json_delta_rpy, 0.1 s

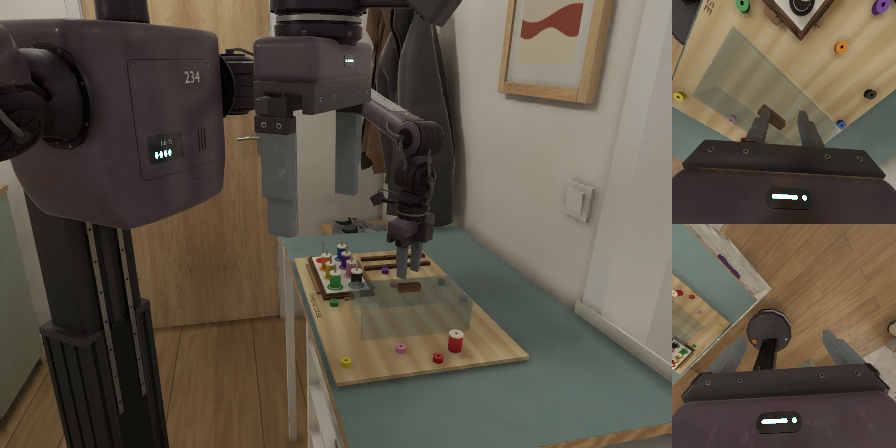R 466 -212 451, 0 0 -100, 0 -100 0, 110. L 405 370 126, 0 0 -100, 33 95 0, 40. Base. Camera 623 -545 559, -37 87 -34, 92 40 1

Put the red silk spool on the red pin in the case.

{"left": {"position": {"x": 19.0, "y": -13.2, "z": -0.6}, "rotation": {"roll": -0.1, "pitch": 0.4, "yaw": -0.8}}}
